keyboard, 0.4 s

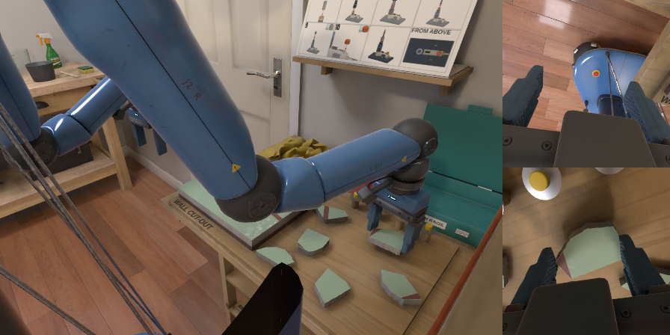R 277 466 498, 0 100 0, 56 0 -83, 73. L -320 406 850, 0 100 0, 78 0 -63, 94. Base. Camera 1318, -2 50 86, 100 4 0

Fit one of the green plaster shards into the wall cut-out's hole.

R> a34 r34 w24 q11 x10
